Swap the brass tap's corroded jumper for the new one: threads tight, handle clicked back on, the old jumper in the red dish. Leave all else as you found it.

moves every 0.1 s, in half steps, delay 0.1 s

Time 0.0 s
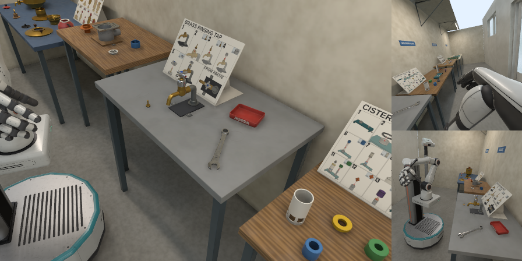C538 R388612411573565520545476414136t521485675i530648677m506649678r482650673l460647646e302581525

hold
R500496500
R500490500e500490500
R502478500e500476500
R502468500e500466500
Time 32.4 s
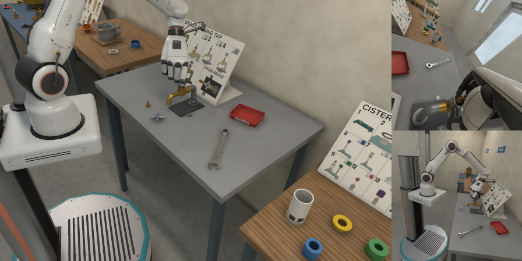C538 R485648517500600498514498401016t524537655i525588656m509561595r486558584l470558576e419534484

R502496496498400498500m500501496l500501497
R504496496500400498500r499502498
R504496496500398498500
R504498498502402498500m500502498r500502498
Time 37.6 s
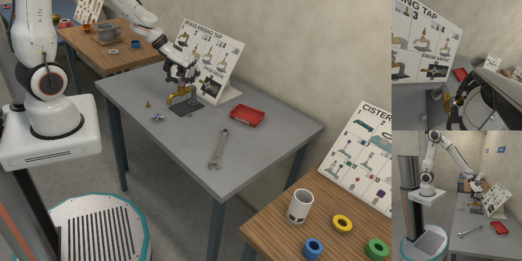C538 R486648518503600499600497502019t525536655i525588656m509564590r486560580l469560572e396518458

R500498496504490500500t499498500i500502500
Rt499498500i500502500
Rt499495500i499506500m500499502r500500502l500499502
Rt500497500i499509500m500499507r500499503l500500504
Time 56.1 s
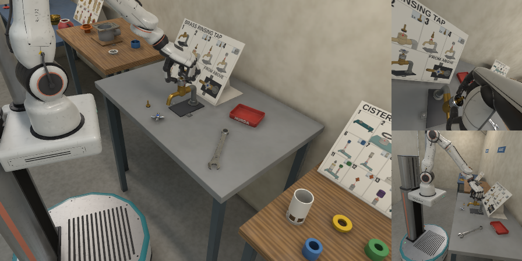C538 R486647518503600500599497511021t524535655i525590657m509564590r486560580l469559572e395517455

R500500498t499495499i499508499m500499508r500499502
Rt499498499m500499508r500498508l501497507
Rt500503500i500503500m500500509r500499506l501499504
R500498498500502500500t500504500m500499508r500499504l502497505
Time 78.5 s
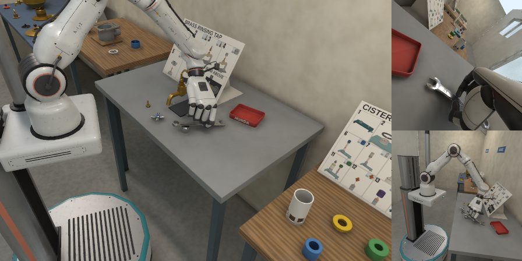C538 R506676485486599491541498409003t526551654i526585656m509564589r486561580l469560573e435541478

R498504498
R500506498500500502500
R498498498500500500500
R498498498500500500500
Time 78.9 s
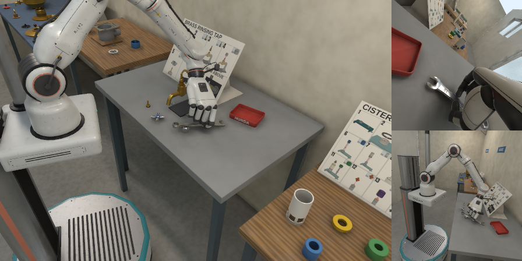C538 R506677485486599491541498409003t526551654i525585656m509564589r486561580l469560573e435542478

R498498498
hold
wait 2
Rt499513494i503484491
Rt499506497i501493496
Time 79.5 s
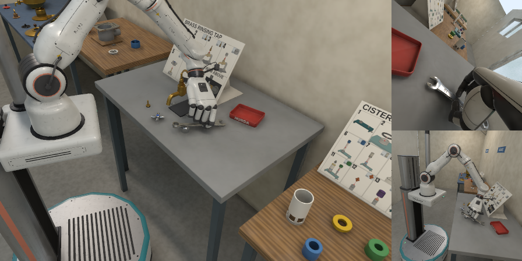C538 R506677485486599491541497409003t526551654i526585656m509564589r486561580l469560573e435541478

Rt500499500i500501500
hold
Rt500498500i500502500
Rt500497500i500503500
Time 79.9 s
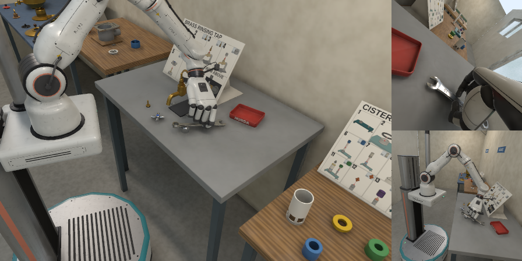C538 R506677485486599491541497409004t526549654i525585656m509564589r486561580l469560573e435541478

Rt500496500i499504500
Rt500495500m500499505r500498503l500499502
Rt499496500m500499508r500499505l501497507
Ri500501501m500499508r500499505l500498504
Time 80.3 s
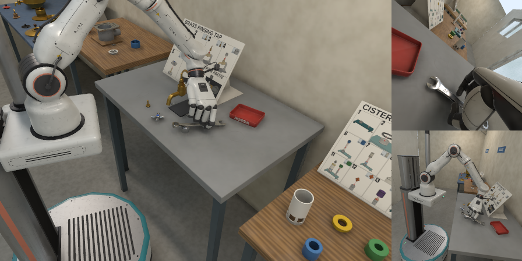C538 R506677485486599491541498409011t526545654i525590656m509563592r486559582l469559574e435541478

Rm500500508r500498509l501498507
R498502496498504500500m500499508l501499506
R496504494496508498500m500500503r500499507l501499505
R496508494494510498500m500500503
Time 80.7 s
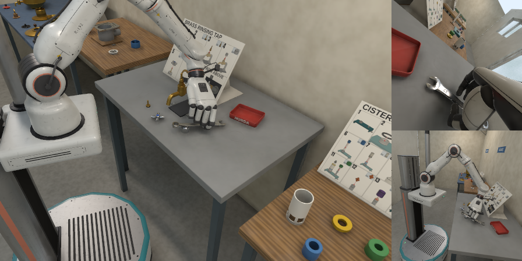C538 R506677485486599490539497408012t525543654i525590657m509562603r486557591l469556583e436542478

R496508494492510498500m500500502l501500501
hold
R498500496
R498498496500502500500
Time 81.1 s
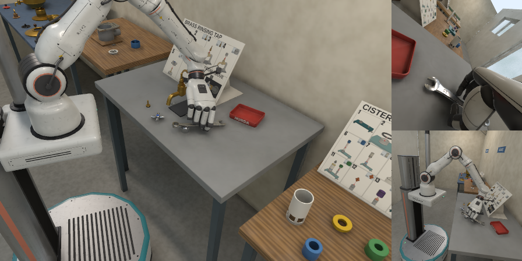C538 R506679484487598487534492406012t525543654i525590657m509562605r486557594l470556584e437545480

R498500498t499504501i500496500
Rt500505500i501495500
Rt500499500i501495500
Ri500495500
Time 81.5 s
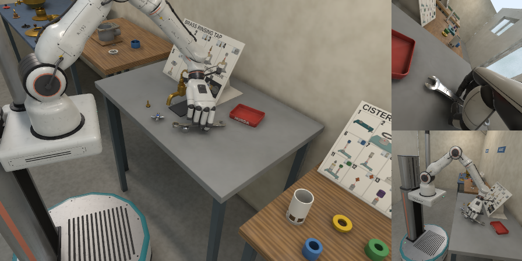C538 R505679484486598487533492406007t524546655i525587657m509562605r486557594l470556584e438545481

Rt500497500i500495500
Rt500503499i500497498r500500499
Rt501509497i501495496m500500496r500500496l500500497
Rt501513495i502491494
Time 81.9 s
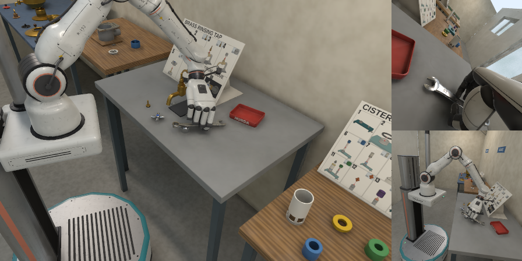C538 R505679484486598487533492406007t524544654i526583656m509562605r486557593l470556584e438545481

Rt501511496m500500495r500500496l501501496
Rt501511496i502490496m500500495r500500496l501501496
Rr500500496
Rt501511496m500500496r500501496l500501497
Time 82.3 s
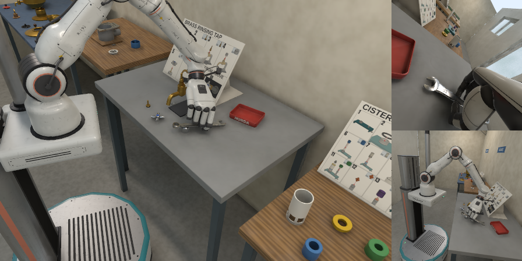C538 R505679484486598487533492406004t524547654i526582656m509562598r486557588l470557579e438545481

Rm500500496r500501496l500501497
R500490498
R498468498m500500496r499501496l500501497
R494448498
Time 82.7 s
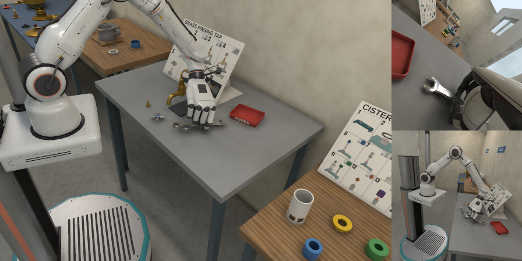C538 R506678484486598487533492406004t524547654i526582656m509562593r486558583l470558575e438545480

R484436500500502498500i502489495m500501497r499501497l500501497
R466432501500506498500m500502498r500502498
R438430503500510498500
R418436504498514498500
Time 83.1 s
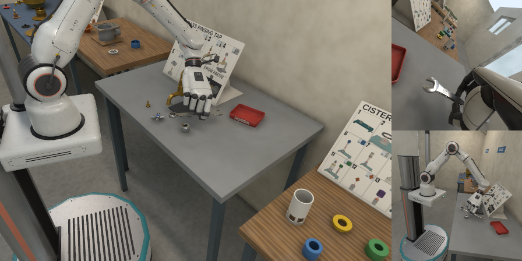C538 R500664484488598488530492405005t524547654i526582656m509564589r486559580l469559572e431537477

R408438508498518498500
R404444512498522498500
R401448522498526496500
R401460536498532496500
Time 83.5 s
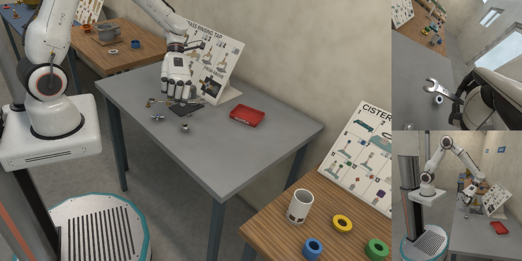C538 R481652486490599489516491402005t524547654i527582656m509564589r486560579l469559572e417528472

R403472550498538496500
R409482560498542496500
R412490568498546496500
R418498574500546496500
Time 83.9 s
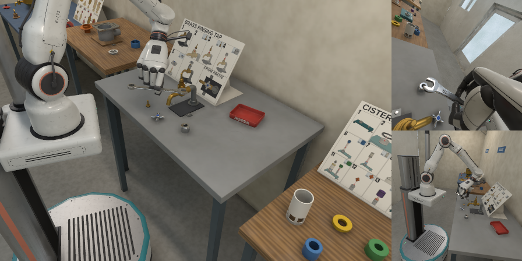C538 R461646497493599490488489401005t524547654i527582656m509564589r486560579l469559572e409525473

R432498586502546496500
R452496595502544496500
R480494604502536496500
R504494602504528498500t503511495i501490495r499501500
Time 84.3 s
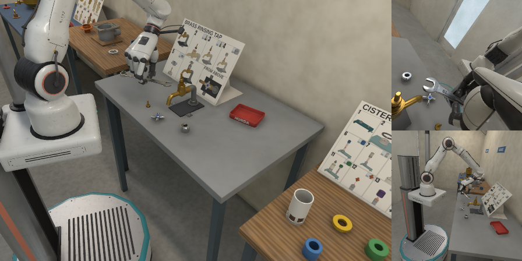C538 R448645516495599491456490411005t524547654i527582656m509564589r486560579l469559572e410529481

R520500588504524500500
R531510563504518500500
R533522533
R528524507504504498500
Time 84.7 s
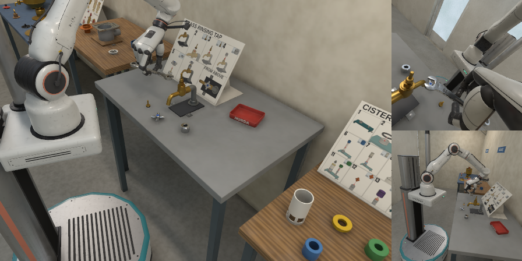C538 R452646534495600492443491418005t525547654i526582656m509564589r485560580l469559572e417538492

R516514496
hold
hold
hold
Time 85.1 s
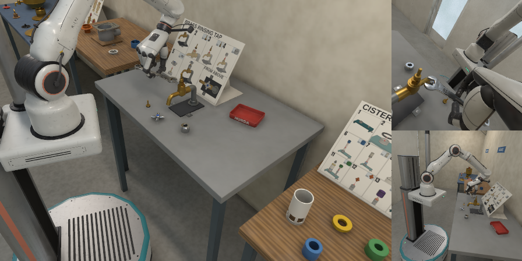C538 R455649534495600493442492419005t525547654i526582656m509564589r485561580l469559572e419541494

R506504500500500500500
R512508500498500502500
R514506498
R512502496
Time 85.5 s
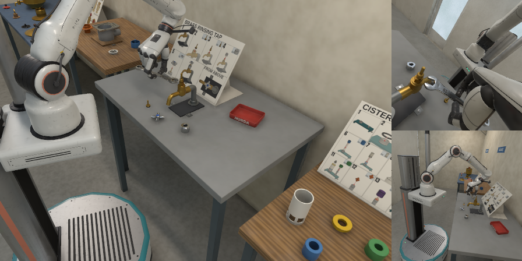C538 R457650534494600492442491419005t525547654i526582656m509564589r485561580l469559572e421542495

R506498496
hold
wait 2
R502498496
R506498494
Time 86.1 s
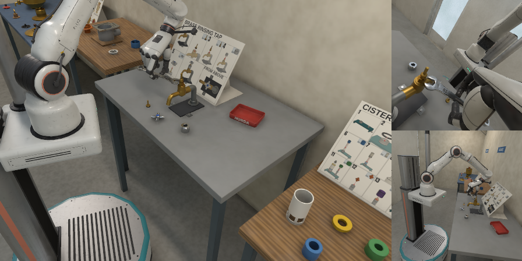C538 R458651534495600492442491419005t525547654i526582656m509564589r485561580l469559572e422543495

R506496492
R506496492
R506498492
R508498494
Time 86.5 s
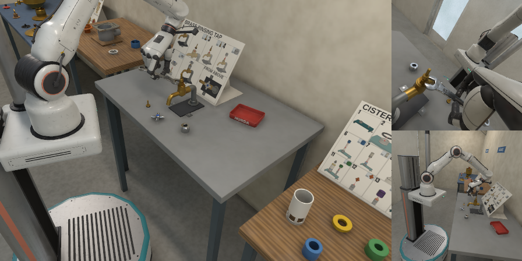C538 R460651533495600493442491419005t525547654i526582656m509564589r485561580l469559572e422543495

R510496494
R510496494
R510498492500500500500t500511496
R508498492
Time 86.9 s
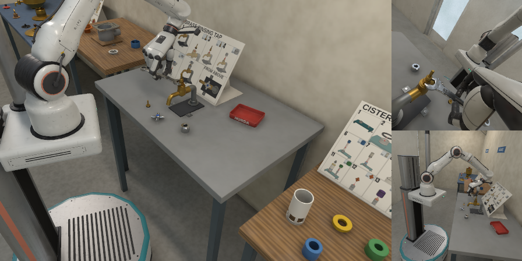C538 R462651532495600493442491419005t525547654i526582656m509564589r485561580l469559572e423544495

R508498494
R508498494
hold
hold
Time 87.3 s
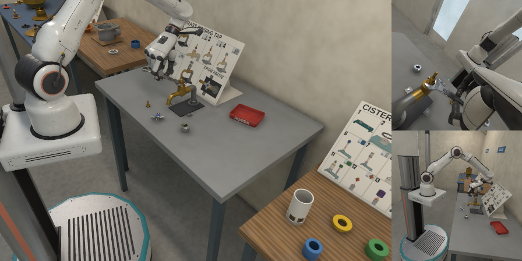C538 R464651532494600492442491419005t525547654i526582656m509564589r485561580l469559572e424544495

hold
R496496492500492500500t502517493i503485492l500500501
R492496488500484500500t502519491i504482490
R490496484500482500500t502521490i504480489
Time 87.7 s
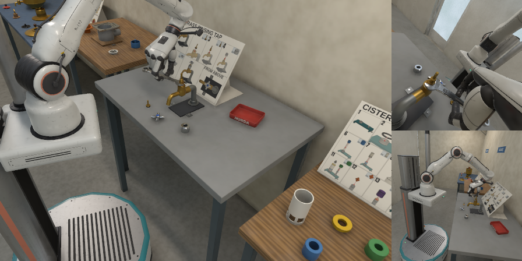C538 R464651531494600492444490418005t525547654i526582656m509564589r485561580l469559572e424544494

R490498482500482500500l501500500
R490498480498482500500
R489498476498480500500
R487498472500474500500
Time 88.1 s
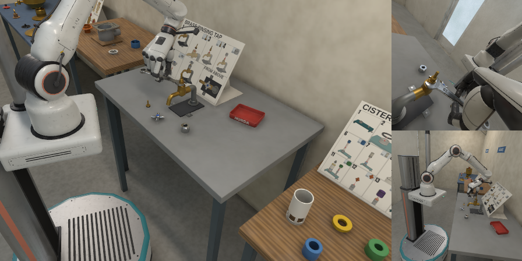C538 R463651529496600492456490411005t526546654i527581656m509564589r485561580l469559573e421541494

R487496464500466500500
R487496462500462500500
R489498462500462500500
R493498464498464500500
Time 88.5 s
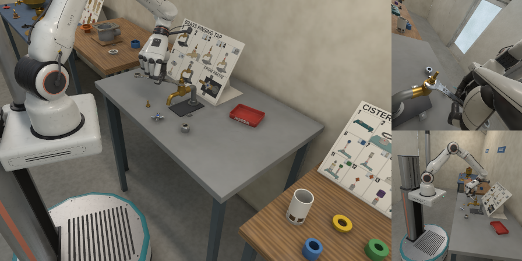C538 R461651523498600491478491403005t526546654i527581656m509564589r485561580l469559572e415535490

R495496464498462500500
R499496466500462500500
R499496468500464500500
R501496472498470498500
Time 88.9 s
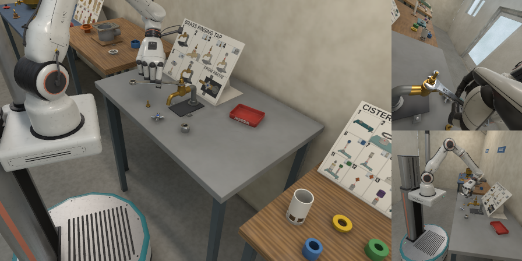C538 R460651516500600491505491401005t525547654i527581657m509564589r485561580l469559572e409529484

R500496480498478498500
hold
R498498496500496500500
hold
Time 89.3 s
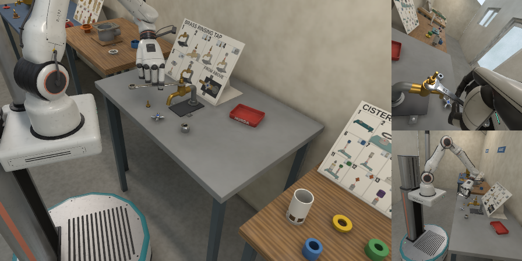C538 R461651512502600491521491403005t525547654i527581657m509564589r485561580l469559572e405526480

hold
R488496492t502521491i502483490r500501499
R478496485t502519492i502484491
R472498483t501517493i501485492
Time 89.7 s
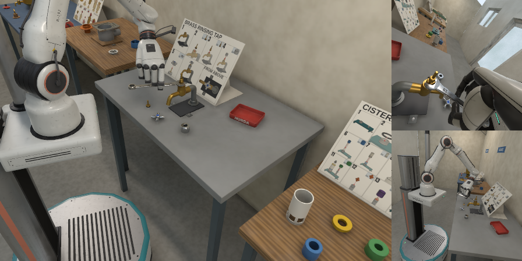C538 R460651511502600491522491403004t525547654i527581657m509564589r485561580l469559572e405526479

R470498483t501516493i500485492
R474496485i501486492
R478496485t502515494i503487493
R488498492
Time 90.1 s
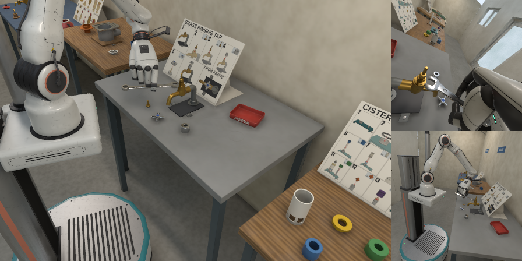C538 R454651508502600491522491403005t525547654i525582657m509564589r485561579l469559572e401524477

R496498496
hold
Rt502514494
R500496496
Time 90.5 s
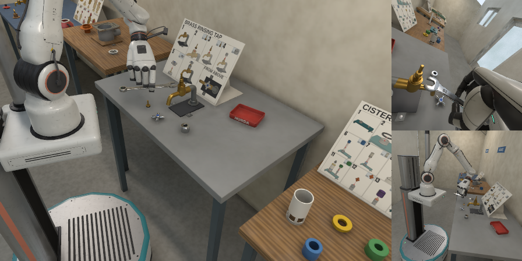C538 R453651508502600491522490403005t525547654i527582657m509564589r485561579l469559572e401524476

R502482486500500502500
R509470472498500502500
R527480447498498504500
R548500429496496508500
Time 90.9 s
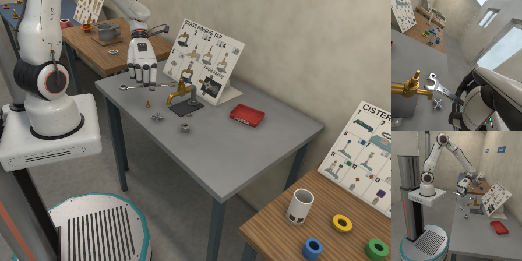C538 R454647504501600490522490403005t524547654i527582657m509564589r485561579l469559572e400522473

R572506436494496510500
R593502452494496508500
R601506462494496506500
R601514464494496506500
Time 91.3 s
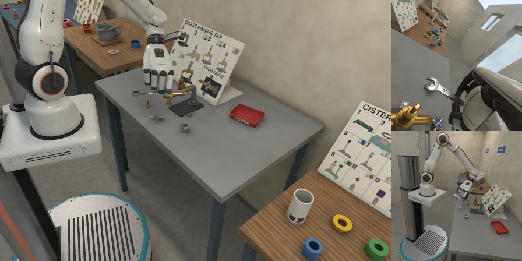C538 R471648491494599487526489404005t525547654i527582657m509564589r485561579l469559572e406523470

R597528470496496504500
R595542476496496502500
R586560484496496502500
R576570492
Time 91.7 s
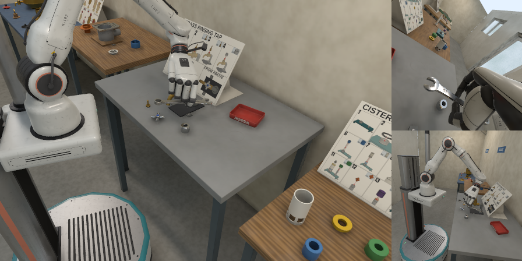C538 R491655486489598483529487405005t525547654i527582657m509564589r485561579l469559572e420530475

R564572495498498500500
R550566497
R528562499
R510556498502498496500t502511496i501490495
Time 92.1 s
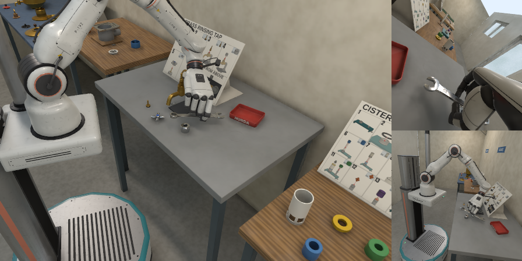C538 R504670485487597482530486406005t525547654i527582657m509564589r485561579l469559572e434542481

R500542500t501504499i500496499
R498526500t500499500i500501500
R498510500
Rt500498499i501501499
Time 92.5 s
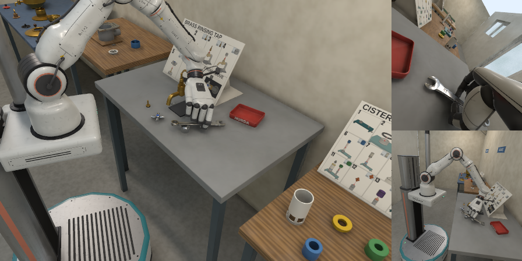C538 R505679485489598482530486406007t525546655i526584658m509564589r485561579l469559572e438547483

Rt500498500i500502500
Rt500494500i499507499m500499502r500499502l500499502
Rt500494500i498510499m500499508r500500505l500500504
Rt500497500i499506499m500497511r500499506l500499505
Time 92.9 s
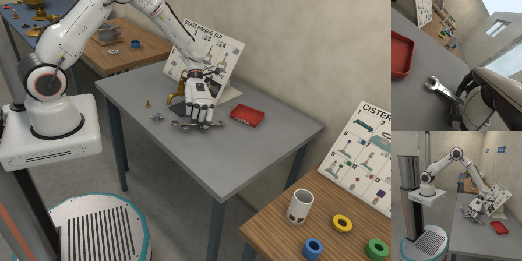C538 R505679485489598482530486406013t524541655i526589657m509564591r486560581l468559573e438547483

Ri499502500m499498510r501495506l502496506
R500486498t500501500m499500507r500496506l502497507
R498462500502502498500t500501500m500501505r500499506l501499505
R496436502506506490500t500503500i500499500r500501505l500500504
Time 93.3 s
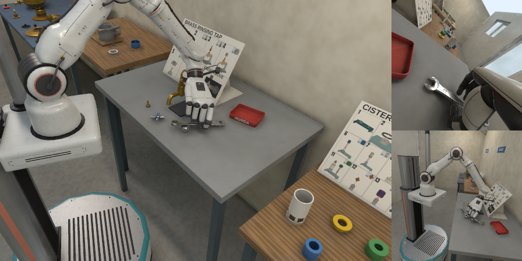C538 R505677485489598482530487406016t524540654i524593657m509562603r486556589l470555582e437546483

R492418506513510476500t500506498i500495498m500500499r500501502l500500501
R490404512519516466500t500501500i500498500m500500501r500500502l501500501
R488396516525520459500t500504499i501494498m500500498r500500499l501500498
R486390518529524457500t500499501i500500501m500500502r500500501l500500501
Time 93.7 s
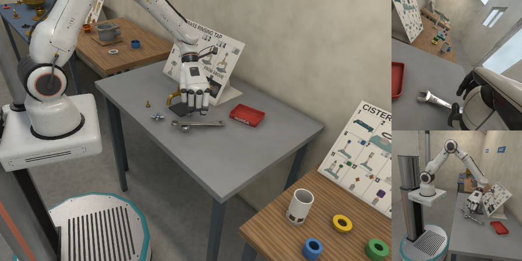C538 R504659488507600494519493402011t525544654i525591656m509562604r486557593l470556584e427534476

R484392520533526457500t500501499i500497499m499500500r499500500l501500500
R483400524535530463500t500498501i500502501m500500502r500500501l500500501
R481410530539536469500r500500501
R479426538540542479500
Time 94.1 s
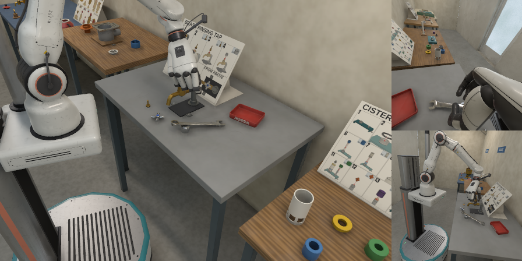C538 R502636494539591514499516401010t525544654i525589656m509561605r486557593l470555584e407522464

R477446543542548491500
R477466549542550503500
R477484551542550513500
R477496551540548519500
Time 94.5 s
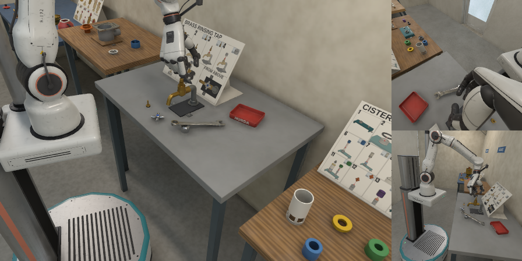C538 R498625505551583524466545417012t525543655i525590656m509562605r486557594l470555584e400519458

R477498549538548521500
R477500551537550525500
R479504550533548529500
R481512548525548537500
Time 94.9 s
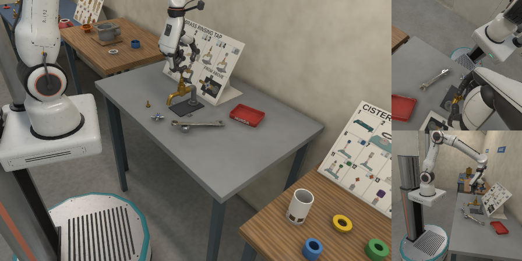C538 R492625516548583527432555451012t525543655i525590656m509562605r486557594l470555584e403520460

R481520546513546542500
R485528542503542548500
R489534536493536552500
R493540528485532552500
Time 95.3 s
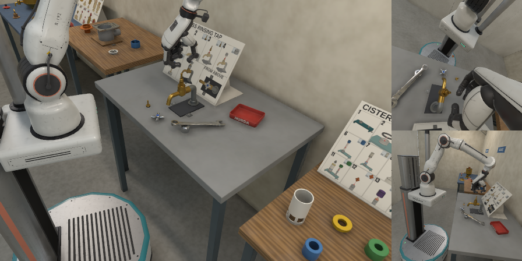C538 R487629525527594518407531482012t525543655i525590656m509562605r486557594l470555584e416526467

R493546524479532550500
R492552510481526540500
R494552488489514524500
R494538480496506510500
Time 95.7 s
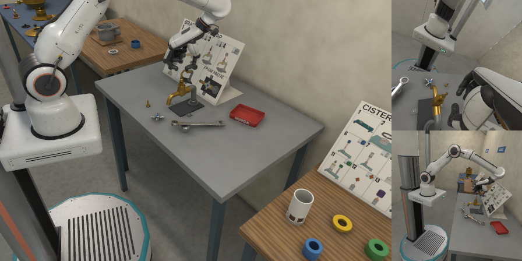C538 R484639528498600501400498500012t525543655i525590656m509562605r486557594l470555584e436542478

R496518486
hold
hold
R500506482
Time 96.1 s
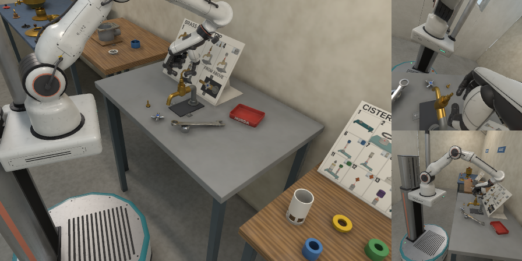C538 R484643526495600500400495502012t525543655i525590656m509562605r486557594l470555584e438545479

R499514468t500502500i500498500
R499514464t500503499i500497499m500500499r500500499
R497510470t500502500i500498500m499500500r500499500
R498504480t500503499i500497499m500500499r500500499
